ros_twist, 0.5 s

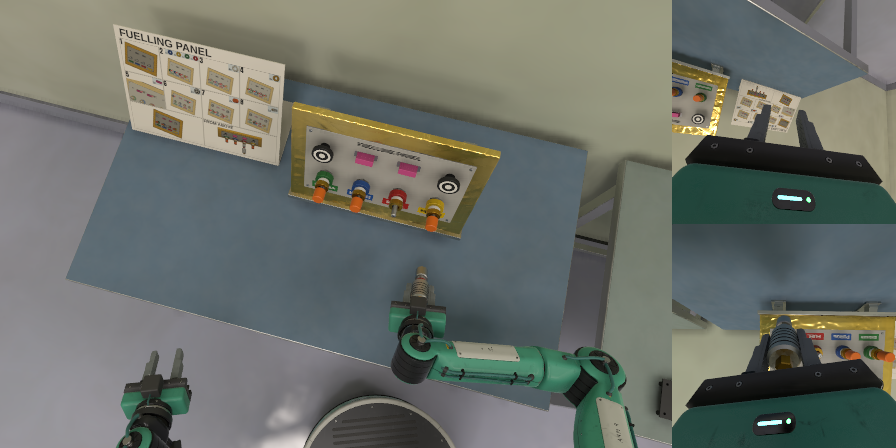R 550 -86 185, 67 -26 -69, 22 96 -14, 37. L 457 442 262, 77 1 -64, 0 100 1, 38. Base. Camera 412 110 1324, 26 -2 -97, -9 -100 0

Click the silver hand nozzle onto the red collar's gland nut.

right_twist: {linear: {x: 0.099, y: 0.121, z: 0.061}, angular: {x: -0.01, y: -0.70, z: -0.15}}
right_gripper: {position: 0.027}
left_twist: {linear: {x: 0.000, y: 0.000, z: 0.000}, angular: {x: 0.00, y: 0.00, z: 0.00}}
left_gripper: {position: 0.038}
cmd_vel: {linear: {x: 0.000, y: 0.000}, angular: {z: 0.000}}
